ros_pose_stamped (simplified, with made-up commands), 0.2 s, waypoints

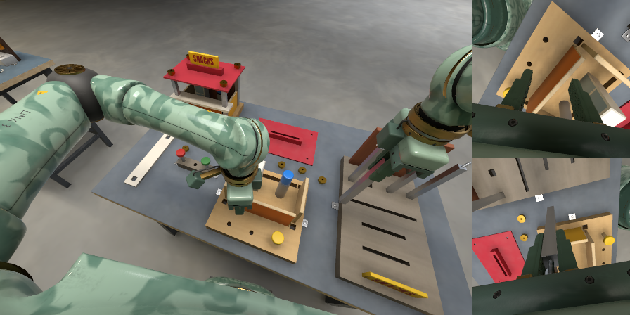R 406 -237 260, 1 0 -100, -99 17 -1, 15. L 330 44 164, 0 -1 -100, 97 22 0, 52. Base. Camera 147 14 584, 59 12 -80, 19 -98 0
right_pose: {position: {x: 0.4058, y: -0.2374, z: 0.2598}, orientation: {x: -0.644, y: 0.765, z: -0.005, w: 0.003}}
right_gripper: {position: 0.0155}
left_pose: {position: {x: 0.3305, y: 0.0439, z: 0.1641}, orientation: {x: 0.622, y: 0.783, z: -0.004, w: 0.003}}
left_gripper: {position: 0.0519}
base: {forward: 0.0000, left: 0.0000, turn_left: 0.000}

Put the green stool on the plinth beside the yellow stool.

right_pose: {position: {x: 0.3669, y: -0.1923, z: 0.2584}, orientation: {x: -0.644, y: 0.765, z: 0.000, w: 0.002}}
right_gripper: {position: 0.0004}
left_pose: {position: {x: 0.3670, y: 0.0937, z: 0.1627}, orientation: {x: 0.622, y: 0.783, z: -0.001, w: 0.001}}
base: {forward: 0.0001, left: 0.0000, turn_left: 0.000}
